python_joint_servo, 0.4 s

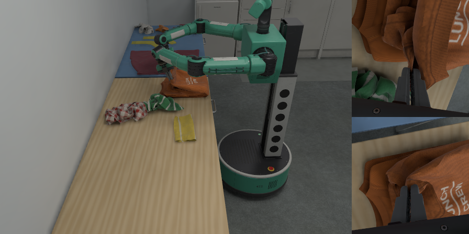R joints 90 33 -91 75 104 -103 -46, 636 -215 925, -35 1 -94, -94 0 35, 3. L joints 92 9 -96 63 -69 97 -36, 636 5 923, -34 -1 -94, -94 0 34, 3. Torso joints 574. Base. Camera 535 1885 1896, 3 -82 -57, -100 -2 -3
right.servo_j([1.569, 0.574, -1.596, 1.315, 1.822, -1.796, -0.802])
right.gripper.move(0.003)
left.servo_j([1.610, 0.162, -1.677, 1.106, -1.209, 1.692, -0.627])
left.gripper.move(0.003)
torso.move(0.574)
base.move(0.000, 0.000, 0.000)

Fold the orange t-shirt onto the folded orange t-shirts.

right.servo_j([1.517, 0.453, -1.610, 1.054, 1.858, -1.892, -0.927])
right.gripper.move(0.000)
left.servo_j([1.541, 0.035, -1.687, 0.783, -1.165, 1.824, -0.799])
left.gripper.move(0.000)
